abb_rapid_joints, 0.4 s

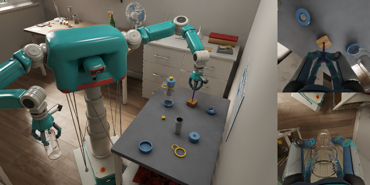R joints 55 65 -45 115 -96 99 -108, 414 -299 152, 0 0 -100, 96 -27 0, 51, tips 0 -32 122, 32 0 122, 0 32 122, -32 0 122. L joints 50 101 -63 104 -82 73 -39, 364 542 131, -2 3 -100, 57 -82 -4, 1, tips 0 6 121, 7 0 122, 0 -8 122, -7 0 122. Torso joints 465. Base. Camera 1106 -218 810, -73 37 -58, 44 90 1
T_ROB_R: MoveAbsJ [54.6,65.4,-45.2,114.7,-95.8,98.9,-107.6], vmax, fine, tool0;
T_ROB_R: g_MoveTo 50.7;
T_ROB_R: Set_thumb [0.0,-31.8,122.5];
T_ROB_R: Set_index [32.4,0.0,122.3];
T_ROB_R: Set_middle [0.0,32.3,122.2];
T_ROB_R: Set_ring [-31.7,0.0,122.2];
T_ROB_L: MoveAbsJ [49.6,100.7,-63.2,103.8,-82.3,73.4,-38.8], vmax, fine, tool0;
T_ROB_L: g_MoveTo 1.0;
T_ROB_L: Set_thumb [0.0,6.3,121.4];
T_ROB_L: Set_index [7.1,0.0,122.0];
T_ROB_L: Set_middle [0.0,-8.1,121.9];
T_ROB_L: Set_ring [-7.1,0.0,122.0];
Set_torso [464.9];
Set_base [0.0,0.0,0.0];

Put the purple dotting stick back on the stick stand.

T_ROB_R: MoveAbsJ [54.6,65.4,-45.2,114.7,-95.8,99.0,-107.5], vmax, fine, tool0;
T_ROB_R: g_MoveTo 36.0;
T_ROB_R: Set_thumb [0.0,-1.0,107.1];
T_ROB_R: Set_index [-9.6,-4.0,96.3];
T_ROB_R: Set_middle [5.0,-6.7,100.2];
T_ROB_R: Set_ring [6.2,-4.0,100.2];
T_ROB_L: MoveAbsJ [49.3,100.5,-63.4,103.8,-82.5,72.9,-38.7], vmax, fine, tool0;
T_ROB_L: g_MoveTo 0.0;
T_ROB_L: Set_thumb [0.0,-12.4,107.8];
T_ROB_L: Set_index [-22.8,-3.0,96.1];
T_ROB_L: Set_middle [0.0,21.8,96.6];
T_ROB_L: Set_ring [22.8,-3.0,96.0];
